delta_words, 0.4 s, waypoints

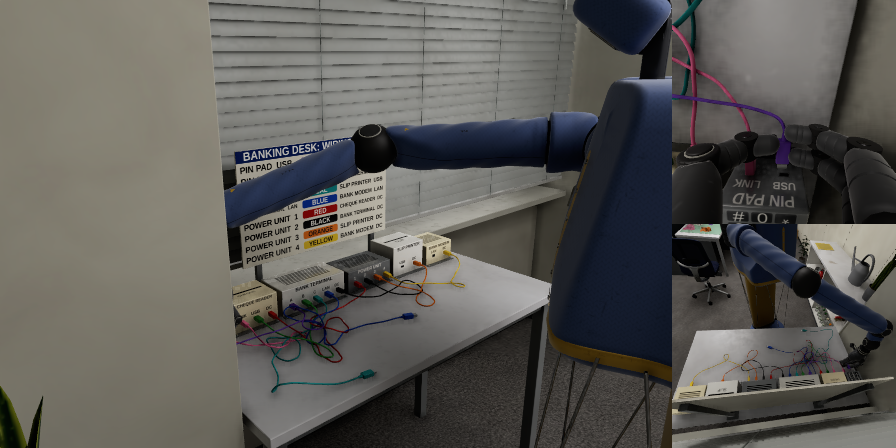R -329 689 1223, -6 100 7, -76 0 -65, 7, tips 0 -17 158, 15 10 159, -15 16 160. Camera 721, -1 29 96, 100 2 0

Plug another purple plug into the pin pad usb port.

R left 7 down 9 away 8 tipaway 0 close 7t500514492i500490494m500487494
